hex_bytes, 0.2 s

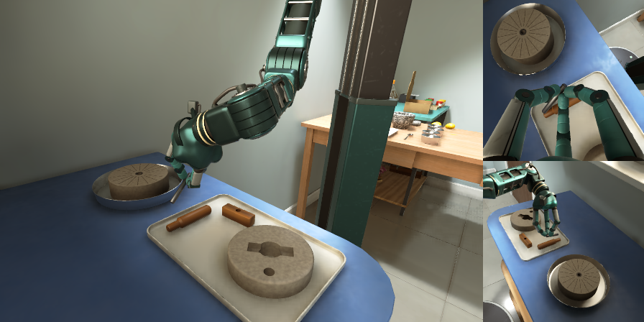R -103 245 524, -24 83 50, 93 35 -13, 5, tips 0 -15 153, 9 5 150, -6 3 152. Base. Camera 347, 1 36 93, 100 -3 0

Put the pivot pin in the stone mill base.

88470D84391F8D16D0FFF800800800800800800800800800800800800
